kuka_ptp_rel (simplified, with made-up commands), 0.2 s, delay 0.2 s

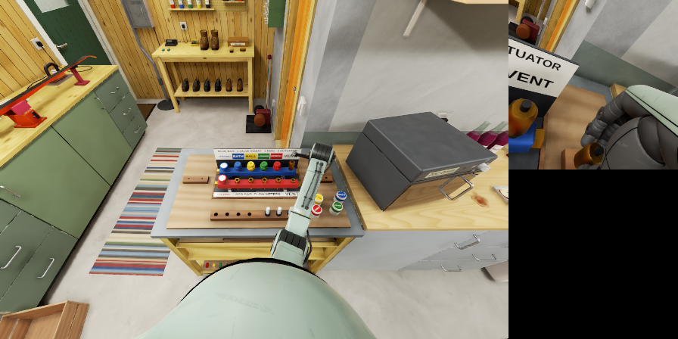R joints 18 31 87 -3 -81 4, 735 -201 985, 0 0 -100, 92 -39 0, 21, tips 19 33 148, 31 73 150, 8 74 149, -14 50 69. Torso joints 703. Base. Head 7 49. Camera 108 9 1680, 65 8 -76, 12 -99 0

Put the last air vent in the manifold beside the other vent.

PTP_REL {A1 -2.62, A2 -2.36, A3 5.86, A4 -1.54, A5 -3.70, A6 1.79}
GRIP(6.4)
